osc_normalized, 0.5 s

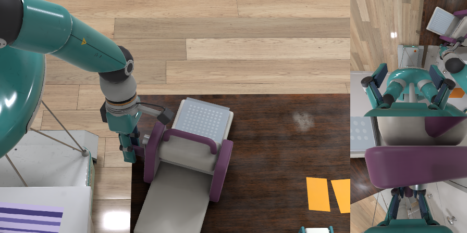R 452 -216 30, 10 -26 -96, -30 -93 22, 19. L 486 50 357, 0 0 -100, 0 -100 0, 96. Camera 511 -759 951, 3 57 -82, 100 -3 2

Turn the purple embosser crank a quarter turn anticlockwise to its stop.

[-0.002, 0.003, 0.000, 0.005, -0.001, 0.007, 0.30, 0.000, 0.000, 0.000, 0.000, 0.000, 0.000, -1.00]
